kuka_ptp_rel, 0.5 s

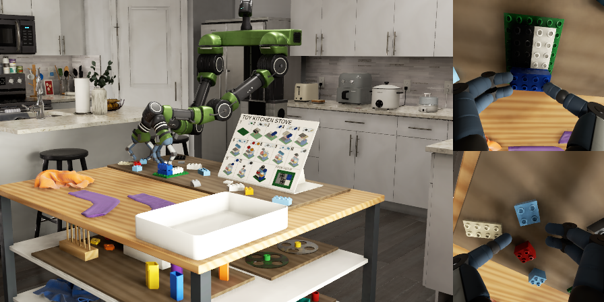R joints -16 28 84 144 93 58, 647 -128 906, 0 -1 -100, -64 77 0, 49, tips 0 -34 131, 12 32 131, -12 33 132. L joints -14 52 46 139 105 95, 725 136 934, -1 1 -100, 1 100 1, 44, tips 0 30 129, 12 -31 131, -12 -30 131. Torso joints 610. Base. Camera 2243 1942 1410, -72 -68 -18, -69 73 0

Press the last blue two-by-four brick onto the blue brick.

R: PTP_REL {A1 0.04, A2 0.23, A3 -0.51, A4 0.04, A5 -0.16, A6 0.08}
R: GRIP(49.6)
L: PTP_REL {A1 -0.07, A2 -0.27, A3 -2.36, A4 0.25, A5 -1.86, A6 1.66}
L: GRIP(28.8)
